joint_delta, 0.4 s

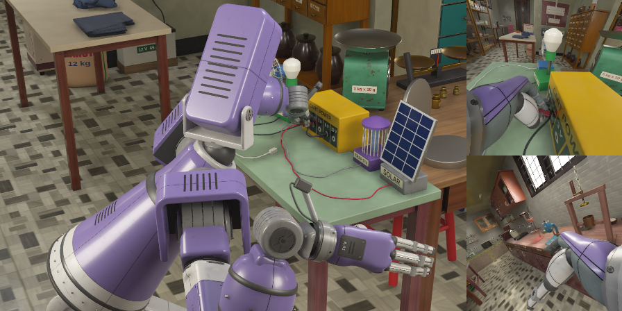R joints 40 58 62 133 79 -89 78, 424 -378 330, 64 60 -49, 73 -68 12, 96, tips 15 -12 123, 21 106 124, 4 106 125, -13 107 122. L joints 88 91 -66 74 -139 60 -41, 440 777 53, 53 32 -79, 52 -86 -1, 0, tips 4 -43 120, 17 -59 126, 6 -45 63, -10 -43 56. Torso joints 221. Base. Camera 118 -1437 1030, 3 90 -44, 100 -5 -3

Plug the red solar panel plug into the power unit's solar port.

L479541481527526413467500t516467481i509542474m500500500r500500500 B500500500
